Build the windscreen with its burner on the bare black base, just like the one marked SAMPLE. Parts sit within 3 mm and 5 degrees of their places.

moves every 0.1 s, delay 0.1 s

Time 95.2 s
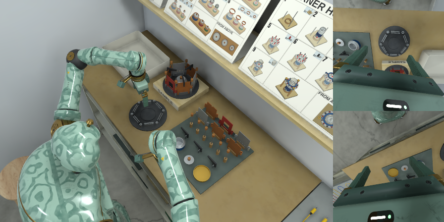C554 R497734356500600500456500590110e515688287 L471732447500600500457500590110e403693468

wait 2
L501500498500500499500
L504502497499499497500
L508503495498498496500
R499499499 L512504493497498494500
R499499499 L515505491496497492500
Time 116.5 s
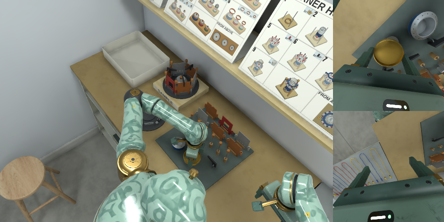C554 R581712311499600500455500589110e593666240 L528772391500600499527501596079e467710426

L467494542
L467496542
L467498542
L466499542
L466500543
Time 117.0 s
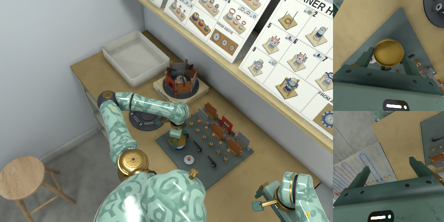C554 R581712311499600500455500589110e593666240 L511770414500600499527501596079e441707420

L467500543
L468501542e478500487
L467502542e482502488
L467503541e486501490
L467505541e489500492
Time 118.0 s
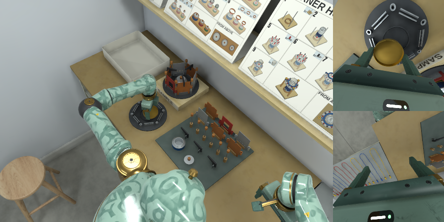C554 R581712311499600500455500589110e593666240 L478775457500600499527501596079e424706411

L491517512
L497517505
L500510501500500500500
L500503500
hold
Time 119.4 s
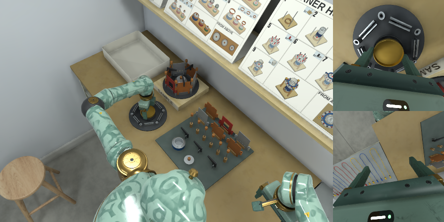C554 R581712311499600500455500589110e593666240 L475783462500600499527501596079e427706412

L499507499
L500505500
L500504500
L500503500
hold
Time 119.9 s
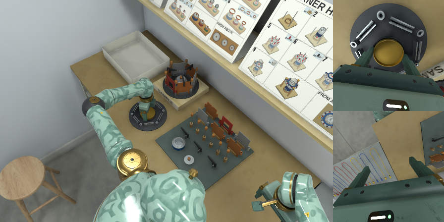C554 R581712311499600500455500589110e593666240 L475786462500600500527500596079e427707413

hold
hold
L500500499500500500515
hold
hold
L500499500
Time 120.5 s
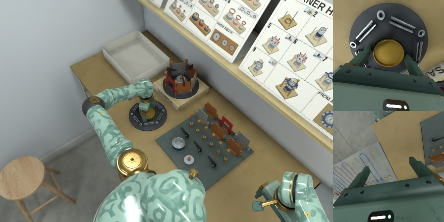C554 R581712311499600500455500589110e593666240 L475786462500600500527500596094e427707413

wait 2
L500495500
L500487499
L502481496
L507479491500499500500
L514479483
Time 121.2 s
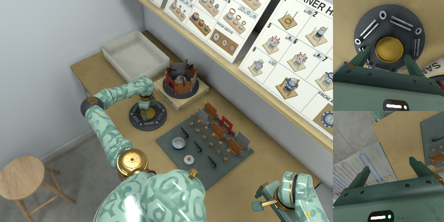C554 R581712311499600500455500589110e593666240 L476781461500600500527500596094e426706412

L522479474500498500500e496500497
L527481467500497500497e499501499
L531483463500497500500
L533486460499497500500
L534488459499497500500
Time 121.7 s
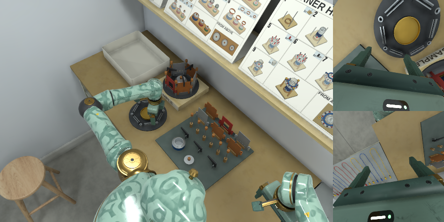C554 R581712311499600499455500589110e593666240 L489771445500600501523499597091e425705411

L534491459499497500500
L534493460499497500500
L534495459499497500500
L534498460499497500500
L530503465499498499500
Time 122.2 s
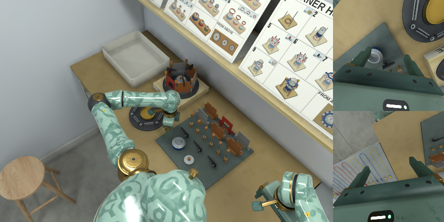C554 R581712311499600499455500589110e593666240 L506767424499600501517499599091e433705416

L523507472499498499500
L515511481
L508515489
L503513495
L501507498500500500500
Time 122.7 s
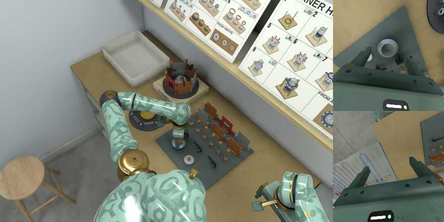C554 R581712311499600500455500589110e593666240 L515773413500600500514500599091e443707421

L500501500
hold
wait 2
L500505500
L500512499500500499500
L500519499
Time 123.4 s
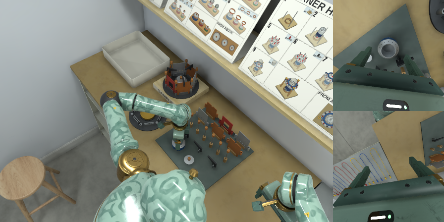C554 R581712311499600500455500589110e593666240 L515774413500600500514500599091e444708421

L500521499
L500517500
L499511500
hold
hold
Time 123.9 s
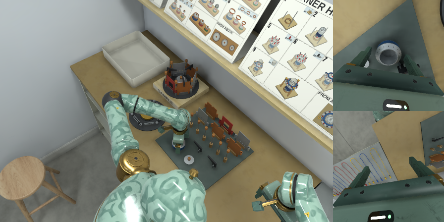C554 R581712311499600500455500589110e593666240 L515783413501600500514500599091e445709422

hold
L500500500500500500460
L500500500500500500460
L500500499500500500460
L500499499500500500490
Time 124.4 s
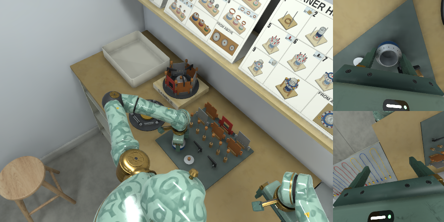C554 R581712311499600500455500589110e593666240 L515784413501600500514500599065e445709422

L500499499500500500490
L500499500500500500490
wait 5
L500498500
L499492500
L498486502
L493482507
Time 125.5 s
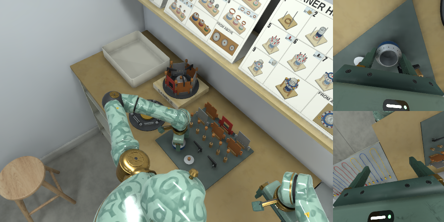C554 R581712311499600500455500589110e593666240 L515782413501600500514500599065e445709422

L487481514
L479482524
Re500500501 L473484532e473495487
L469487536
L467490538
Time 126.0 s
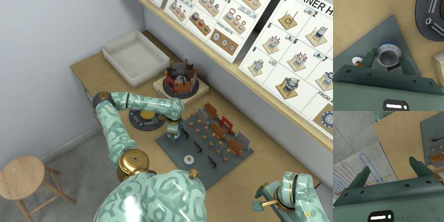C554 R581712311499600500455500589110e593666240 L507773422501600500514500599065e435705418

L465493539
L465494540
L466496540e489501492
L466498540
L467502539
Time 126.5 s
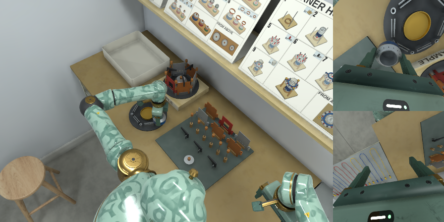C554 R581712311499600500455500589110e593666240 L490769443501600499515501599065e425704411

L469506537
L475509529
L483512521
L490515512
L496516505
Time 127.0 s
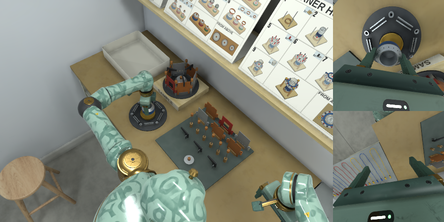C554 R581712311499600500455500589110e593666240 L476773461501600500514500599065e425705411

L499511501
hold
hold
hold
L500504499
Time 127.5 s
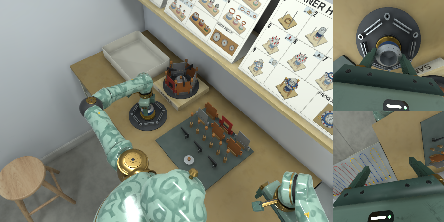C554 R581712311499600500455500589110e593666240 L475778462500600500515500599065e425705411

L500509499
L500510500
L500509500
L500507500e500504500
L500505500
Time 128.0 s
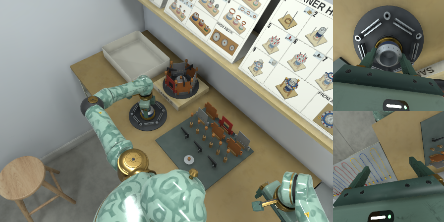C554 R581712311499600500455500589110e593666240 L475782462500600500514500599065e426705412

hold
L499501499
hold
hold
L500499500500500500515
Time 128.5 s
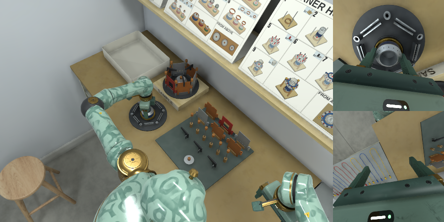C554 R581712311499600500455500589110e593666240 L475783462500600500514500599065e426706412

hold
hold
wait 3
L500498499
L500491499
L500483499
